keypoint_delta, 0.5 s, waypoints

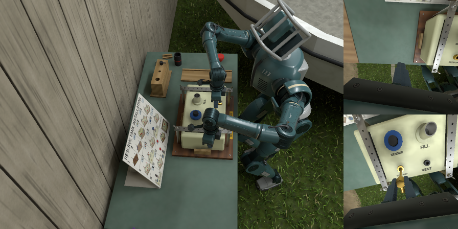R 127 1332 1131, 0 100 0, 12 0 99, 19. L 79 1302 860, 0 100 0, 31 0 95, 0. Base. Camera 1593, -6 78 63, 100 8 0

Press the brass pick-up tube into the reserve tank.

R500563500502499519497500482 L500500500501500504499500495 B500500500
